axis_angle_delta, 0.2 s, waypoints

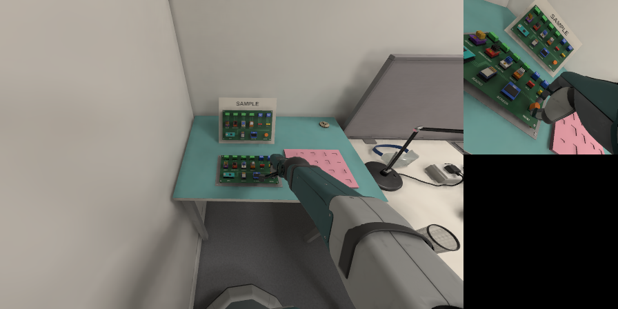R 160 606 45, 3 5 -100, 16 98 6, 5, tips 15 32 124, 16 61 126, 7 44 68. Base. Head 83 49. Camera -51 250 605, 7 65 -76, 99 -11 0

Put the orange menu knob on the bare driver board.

position: 0.0 0.0 -0.1; rotation: 0.19 0.72 0.66 0.1; gripper: 1.1; thumb: 0.0 -0.5 0.0; index: 0.0 0.5 0.0; middle: 0.0 0.0 0.0
base: -0.1 0.0 0.0
head: 0.1 0.0
